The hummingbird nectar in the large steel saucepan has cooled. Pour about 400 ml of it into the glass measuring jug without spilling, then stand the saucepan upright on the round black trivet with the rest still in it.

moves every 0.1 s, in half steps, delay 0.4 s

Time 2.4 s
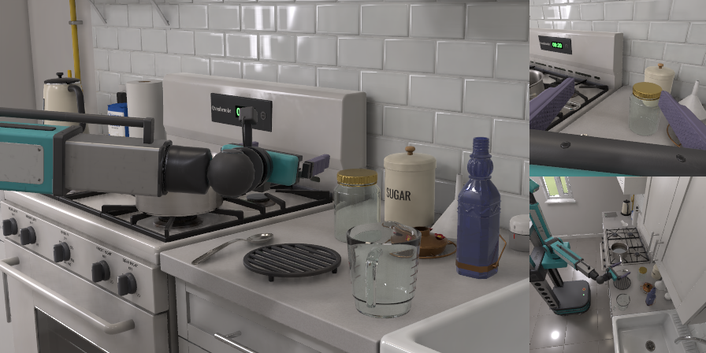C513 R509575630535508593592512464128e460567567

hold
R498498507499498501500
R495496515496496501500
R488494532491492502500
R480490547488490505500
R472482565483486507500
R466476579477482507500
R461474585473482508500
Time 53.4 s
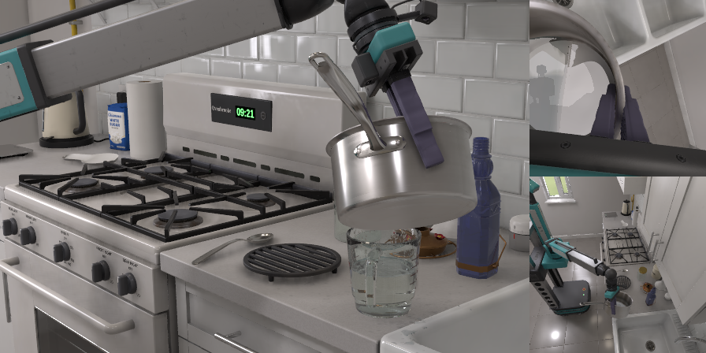C513 R552558515533586462509457410008e505504546

R484504530525496504500
R482506543525494504500
R478508557525492504500
R476510569525490504500
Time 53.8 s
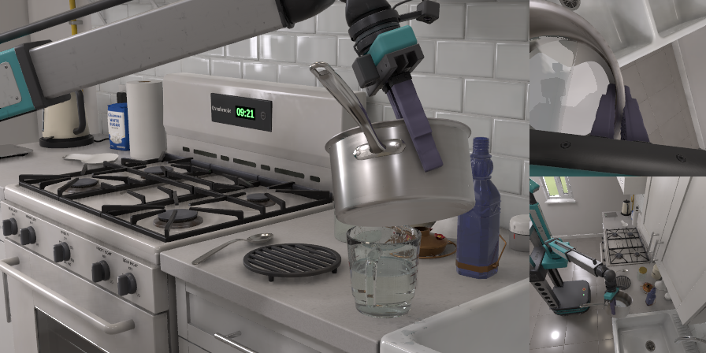C513 R551560516532589468510463408008e505504543

R474508582525486504500
R472508589524484506500
R469508597522484507500
R468508603519484507500
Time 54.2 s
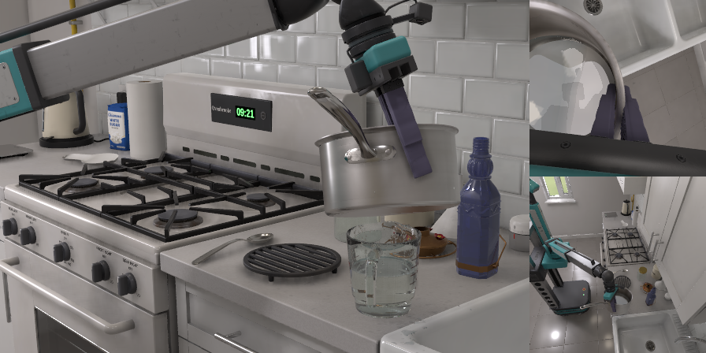C513 R549563523532593481515475404008e502504542

R470508604519484507500
R467508601521482508500
R465506603521482508500
R464506604521482508500
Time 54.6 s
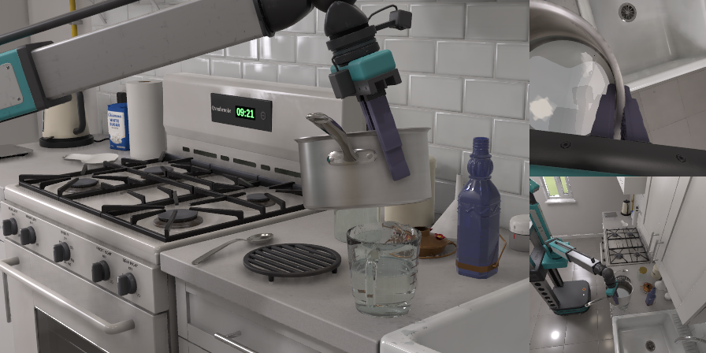C513 R544567540532595495525487404008e498507548

R465510606521484508500
R466514600519484510500
R468522590518484511500
R469530583516486509500
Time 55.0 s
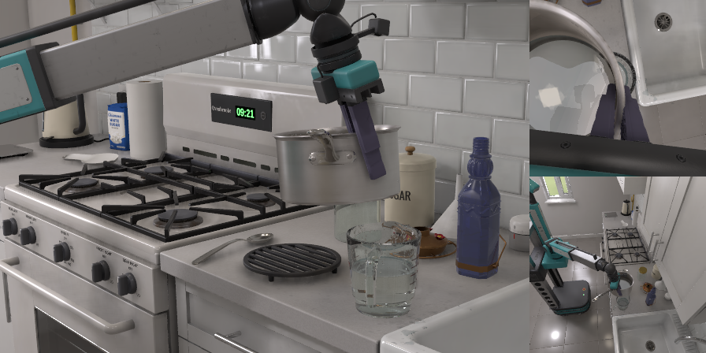C513 R538571561529595507538495407008e493510560

R473542575514488509500
R476550564512490508500
R477560552511490509500
R482564540509492508500
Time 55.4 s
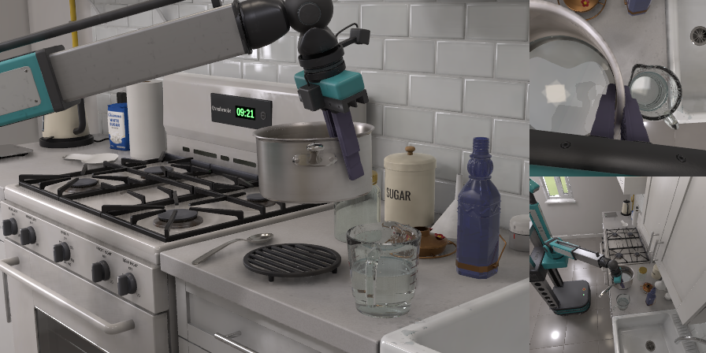C513 R532576582525595518548504413008e490515571

R485564532
R490560525508496506500
R489552518
R491542511
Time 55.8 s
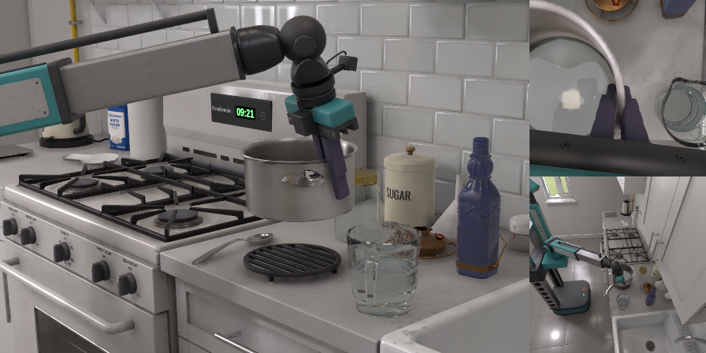C513 R528588595522595524555508417008e488526579

R493528507507498507500
R494518505
R494508502
R496502501
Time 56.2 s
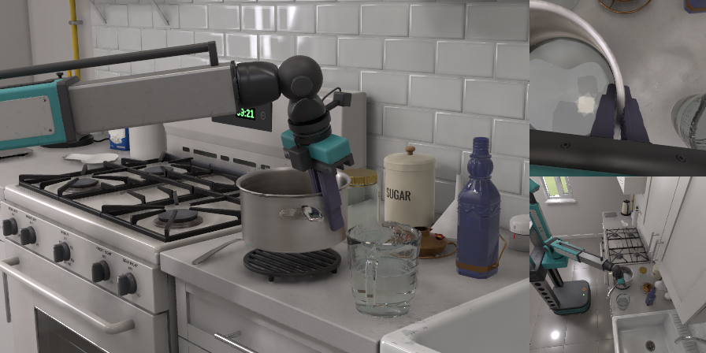C513 R526603601521595525557509419008e487539583

R494498500
R494496500507500507500
R496494501508500509500
hold
